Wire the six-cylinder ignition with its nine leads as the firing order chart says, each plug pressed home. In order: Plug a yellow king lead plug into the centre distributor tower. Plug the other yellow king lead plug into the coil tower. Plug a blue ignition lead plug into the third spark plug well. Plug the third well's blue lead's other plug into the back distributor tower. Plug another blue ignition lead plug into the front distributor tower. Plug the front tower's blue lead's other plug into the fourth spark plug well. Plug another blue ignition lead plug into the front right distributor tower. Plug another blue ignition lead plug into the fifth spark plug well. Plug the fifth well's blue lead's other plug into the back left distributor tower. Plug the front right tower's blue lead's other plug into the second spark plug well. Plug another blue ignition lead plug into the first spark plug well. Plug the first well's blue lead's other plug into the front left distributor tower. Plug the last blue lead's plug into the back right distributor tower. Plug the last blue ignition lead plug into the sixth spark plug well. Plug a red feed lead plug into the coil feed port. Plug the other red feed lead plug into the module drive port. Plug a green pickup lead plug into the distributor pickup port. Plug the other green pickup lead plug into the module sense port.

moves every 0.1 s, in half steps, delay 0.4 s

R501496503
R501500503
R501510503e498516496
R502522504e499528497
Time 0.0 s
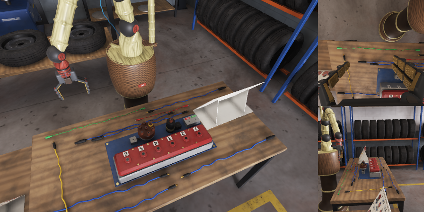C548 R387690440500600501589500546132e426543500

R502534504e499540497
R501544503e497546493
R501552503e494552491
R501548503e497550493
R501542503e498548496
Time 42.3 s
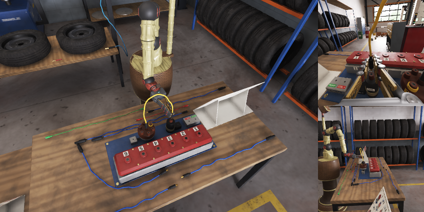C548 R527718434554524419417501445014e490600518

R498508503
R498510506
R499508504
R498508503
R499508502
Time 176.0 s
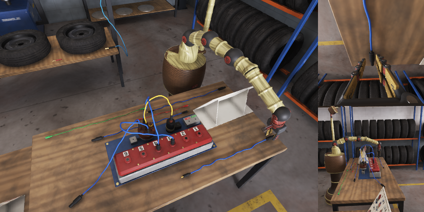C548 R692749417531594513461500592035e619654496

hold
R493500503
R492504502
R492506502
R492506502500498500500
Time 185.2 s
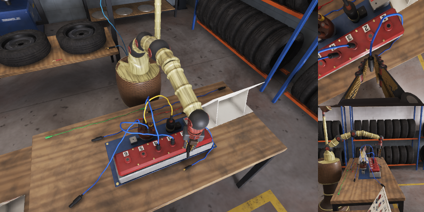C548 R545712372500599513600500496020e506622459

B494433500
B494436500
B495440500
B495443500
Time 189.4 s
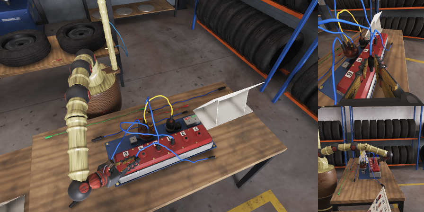C548 R479711352564543564570500429020e410651407

R511520517
Re508510488
R498496506500500500500
hold
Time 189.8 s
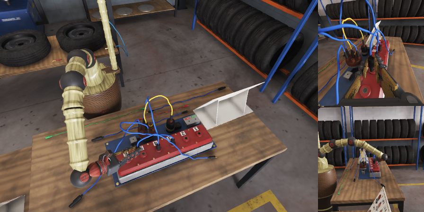C548 R479711365569535563567500426020e409637412

hold
hold
hold
R502498504
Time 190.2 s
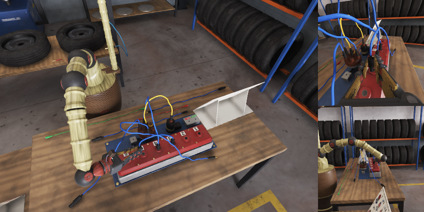C548 R481714367569535563567500426020e410637413

R505500503
R508502505
R510502507
R509500508
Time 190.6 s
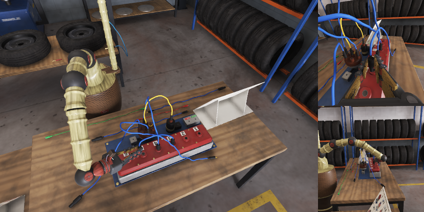C548 R481714367569535563568500426020e410637413

R509500508
R507500507
R507502507
R506504506
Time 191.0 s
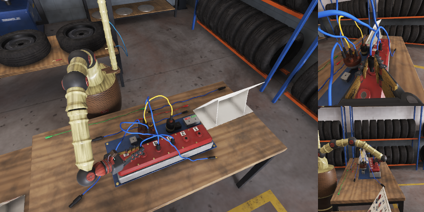C548 R483715368569535564568500426020e411638413

R502506504
R501508503
R499508502
R499508502
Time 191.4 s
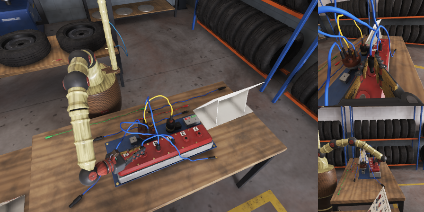C548 R485716369569535564568500426020e412638413

R499508502
R499508504
R499508504
R499508504
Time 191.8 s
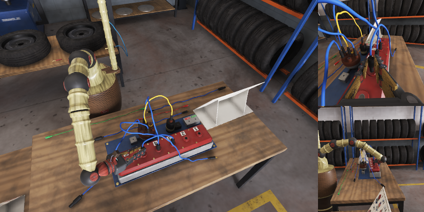C548 R485718369569535564568500426020e412639412

R499510504
R499512504
R499514504
R499512504
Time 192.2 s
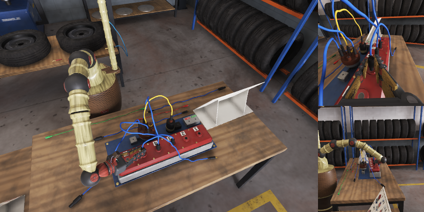C548 R485720368569535563567500426020e412641412

R499512504
R499516504
R499520504
R499522504
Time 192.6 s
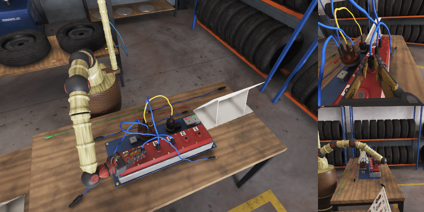C548 R485722368569534563568500426020e412642411

R501520506
R501518506
R501518506
R501524506
